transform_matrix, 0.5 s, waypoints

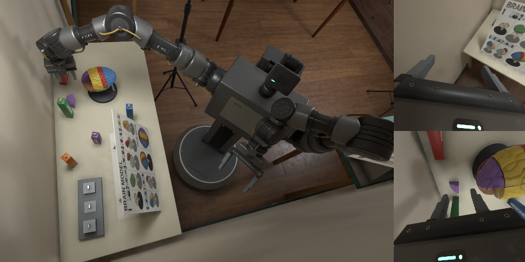R 374 -783 965, 2 2 -100, -76 65 0, 51. L 414 60 1178, 71 0 -71, -31 -90 -32, 110. Base. Camera 713 -112 1955, -43 -4 -90, -51 84 21
right matrix: -0.647 -0.762 0.017 0.374 -0.762 0.648 0.020 -0.783 -0.027 0.000 -1.000 0.965; gripper: 0.051
left matrix: 0.633 -0.312 0.709 0.414 -0.444 -0.896 0.002 0.060 0.635 -0.315 -0.706 1.178; gripper: 0.110
base: 0.000 0.000 0.000

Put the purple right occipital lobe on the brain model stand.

right matrix: -0.794 -0.599 0.104 0.395 -0.608 0.782 -0.138 -0.781 0.001 -0.172 -0.985 0.894
left matrix: 0.632 -0.312 0.709 0.413 -0.444 -0.896 0.002 0.059 0.635 -0.316 -0.705 1.178
